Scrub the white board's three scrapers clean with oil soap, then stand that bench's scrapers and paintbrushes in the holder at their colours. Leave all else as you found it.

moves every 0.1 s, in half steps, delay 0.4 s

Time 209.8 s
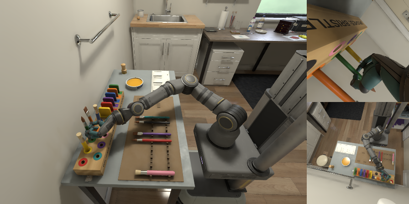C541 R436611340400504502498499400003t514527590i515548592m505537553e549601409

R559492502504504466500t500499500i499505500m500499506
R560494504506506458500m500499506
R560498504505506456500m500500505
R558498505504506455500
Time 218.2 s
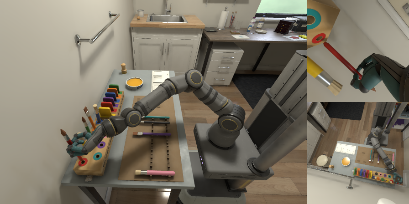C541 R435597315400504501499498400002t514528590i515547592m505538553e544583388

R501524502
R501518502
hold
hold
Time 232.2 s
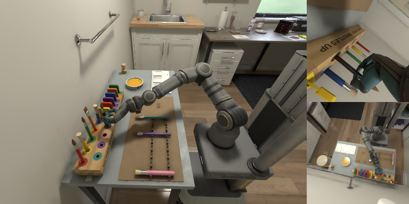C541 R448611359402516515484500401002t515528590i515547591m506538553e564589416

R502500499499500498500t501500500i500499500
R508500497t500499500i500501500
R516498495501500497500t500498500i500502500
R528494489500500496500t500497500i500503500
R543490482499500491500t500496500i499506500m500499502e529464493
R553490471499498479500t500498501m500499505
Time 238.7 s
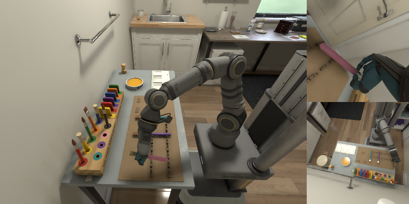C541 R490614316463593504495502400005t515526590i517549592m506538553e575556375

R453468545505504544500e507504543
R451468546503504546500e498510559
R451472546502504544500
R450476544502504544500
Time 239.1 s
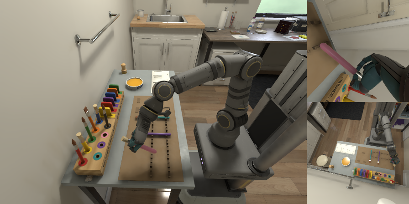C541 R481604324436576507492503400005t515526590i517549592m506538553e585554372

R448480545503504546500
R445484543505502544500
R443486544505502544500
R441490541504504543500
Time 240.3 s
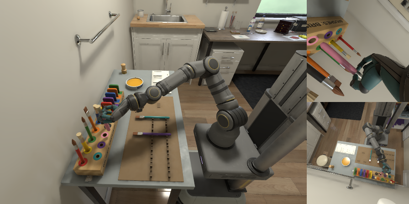C541 R451592346401508515485499401005t515526590i517549592m506538553e566577408

hold
hold
hold
R499504503499500506500
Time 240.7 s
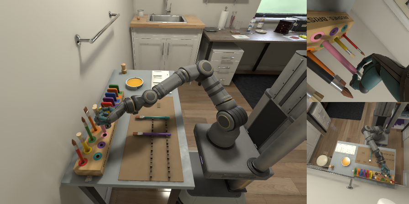C541 R448596347401504516484499401005t516526590i517549592m506538553e562582410

R499508503497500509500
R499512503e488542522
R500512500e493530514
R502514499499500503500e494520509
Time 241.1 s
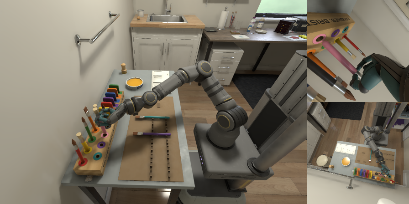C541 R448597347401504516484499401005t516526590i517549592m506538553e562583410

R502518499e496514505
R500514500e498510504
Re498506501
hold
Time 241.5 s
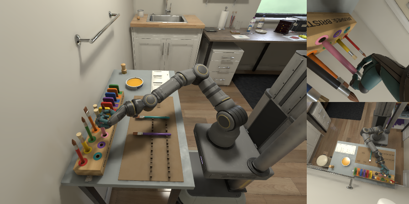C541 R448599347401500516484497401005t516526590i517549592m506538553e560589413

hold
R500516500
R500536500
R500548500
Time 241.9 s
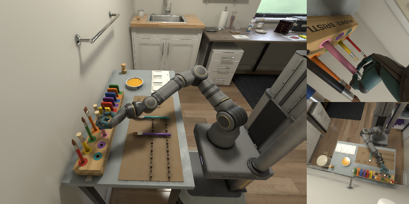C541 R448601347401500516484497401005t516526590i517549592m506538553e559591414

R500548500
R500532500e494510502
Re499498498
R500502500502500499500
hold
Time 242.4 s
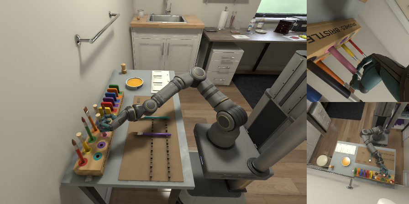C541 R448608347401500516484497401005t516526590i517549592m506538553e558596415

hold
Rt502506498i500494497
R503498501499500498500t501502499i500498499
R510498501t500499500i500501500
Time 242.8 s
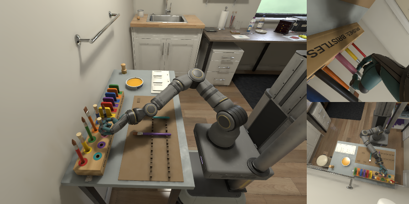C541 R448611347401500516484497401005t516526590i517549592m506538553e558596415

R517496501501500497500
R531494499500500496500t499498500i500502500
R543490496499498491500t499497500i500502499
R549490499498498478500t499495501i499507500m500499503
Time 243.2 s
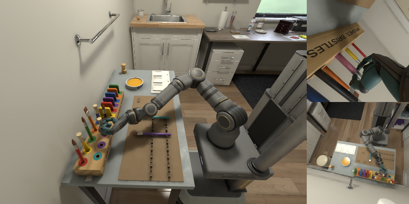C541 R448611347401500516484497401005t516526590i516549592m506538553e558595415

R552492502499496465500t499498500m500500505
R550494503496496457500i498504500m500500505
R548498504497496454500m500500505
R547500506497496454500m500499504
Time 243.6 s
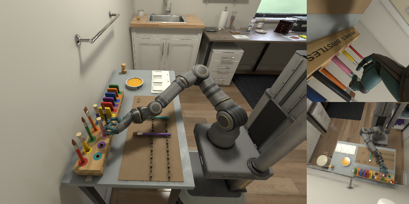C541 R454610346401505515485497401009t515523590i517552592m506538553e562591416

R548500507497496454500m500499504
R547502510497496454500
R544502509497496454500e540446436
R543506511497496454500e531456437
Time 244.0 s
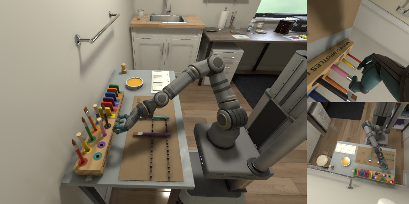C541 R464610347406531512487499401013t514521590i515557592m506537559e573575410

R543506511497496454500e521466444
R543510511497496454500
R541510512497496454500
R539514513497496454500
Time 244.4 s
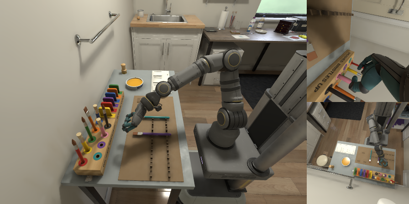C541 R474611349420560509490501401012t514522590i514557592m506536562e584561396

R539516513497496454500
R538520514498496453500
R536522512498496453500
R534526512497496454500
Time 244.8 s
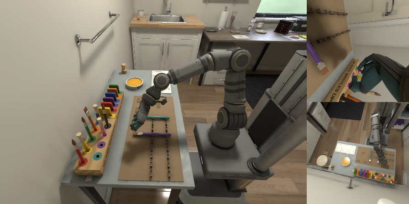C541 R483614351441580506492501400012t514522590i514557592m506536562e585558389

R532530513497496454500
R526534511497496454500
R523538509498496456500
R516542506498498463500
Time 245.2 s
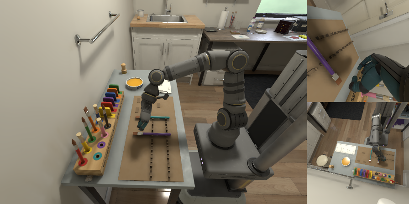C541 R491618353467594503496502400012t514522590i514557592m506536562e581558388

R510542505497498473500
R505528504
hold
R500502500502500499500
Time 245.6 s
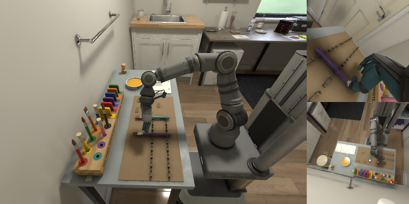C541 R496626354494600501498501400012t514522590i514557592m506536562e572563392

R500500500
hold
R499502503i500499500
R498520501t500501500
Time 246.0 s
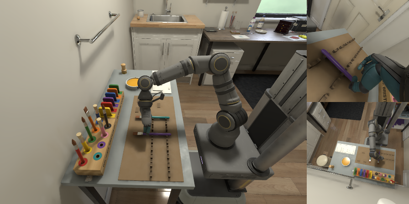C541 R497629355500600500499500400012t514522590i514557592m506536562e569565394

R500540500
R500548500
R500540500
R500524500i500501500
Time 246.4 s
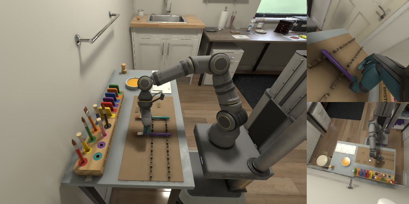C541 R497630355500600500499500400012t514522590i514556592m506536562e569565394

R500510500
hold
hold
Rt500503500i500497500
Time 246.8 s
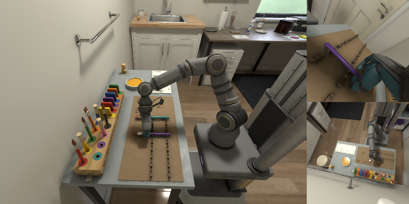C541 R497638355500600500499500400011t514522590i514556592m506536562e567567395

Rt500505500i500495500
hold
Ri500495500
Ri500495500
Rt500501500i500495500
Rt500502500i500499500
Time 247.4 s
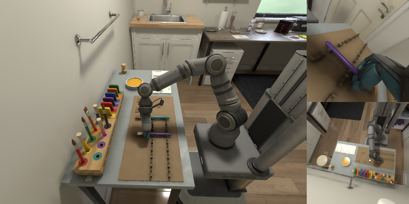C541 R497638355500600500499500400007t514526590i515553592m506536562e567567396

Rt500500499i500498498
Rt501502498i501496497m500500498
Rt501504497i501493496m500500497
R498496501i501494497
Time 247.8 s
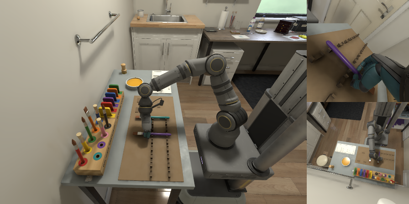C541 R497638355500600500499500400003t514527591i515549592m506536562e567567396

R498482501t500506498i501493498m500500497
R498466501498500501500m500500497
R497452499499500506500i501493497
R495444496500500512500m500500497
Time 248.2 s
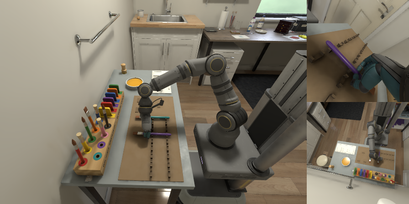C541 R497638355500600500499500400002t515528590i515548591m506536560e567567396

R491438494502502522500
R489438490503504534500t501506497m500500497
R485438488503504541500
R481440486502502544500
